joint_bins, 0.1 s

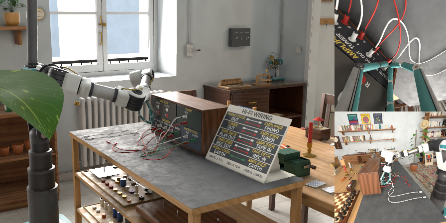R joints 72 26 -62 83 -126 95 128, 665 -69 83, 31 -4 -95, -15 99 -8, 4, tips 0 -13 198, 3 4 196, -6 4 198. Torso joints 340. Base. Camera -820 -2287 700, 57 79 -20, 81 -59 0

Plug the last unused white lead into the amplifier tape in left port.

128 128 128 128 128 128 128 52 128 131 126 125 126 125 131 126 126 128 128 128 128
